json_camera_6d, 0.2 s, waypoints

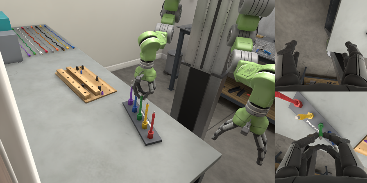R 26 15 940, -8 84 54, -92 -27 28, 7, tips 19 -12 146, 18 11 146, -18 4 143, -18 -7 143. L 338 183 677, -8 84 54, -76 -40 51, 126, tips 18 74 147, 18 -74 147, -18 -74 147, -18 74 147. Base. Camera 670, 8 -84 -54
{"right": {"position": [0.026, 0.015, 0.940], "rotation": [-0.384, 0.477, -0.790, -0.920, -0.271, 0.284], "gripper": 0.007, "thumb": [0.019, -0.012, 0.146], "index": [0.018, 0.011, 0.146], "middle": [-0.018, 0.004, 0.143], "ring": [-0.018, -0.007, 0.143]}, "left": {"position": [0.338, 0.183, 0.677], "rotation": [-0.649, 0.370, -0.665, -0.757, -0.404, 0.514], "gripper": 0.126, "thumb": [0.018, 0.074, 0.147], "index": [0.018, -0.074, 0.147], "middle": [-0.018, -0.074, 0.147], "ring": [-0.018, 0.074, 0.147]}, "base": [0.000, 0.000, 0.000]}

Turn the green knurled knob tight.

{"right": {"position": [0.026, 0.016, 0.940], "rotation": [-0.393, 0.476, -0.787, -0.916, -0.275, 0.291], "gripper": 0.000, "thumb": [0.019, 0.001, 0.141], "index": [0.018, -0.008, 0.138], "middle": [-0.018, -0.007, 0.138], "ring": [-0.018, 0.005, 0.138]}, "left": {"position": [0.338, 0.183, 0.677], "rotation": [-0.649, 0.370, -0.665, -0.757, -0.404, 0.514], "gripper": 0.126, "thumb": [0.018, 0.074, 0.147], "index": [0.018, -0.074, 0.147], "middle": [-0.018, -0.074, 0.147], "ring": [-0.018, 0.074, 0.147]}, "base": [0.000, 0.000, 0.000]}
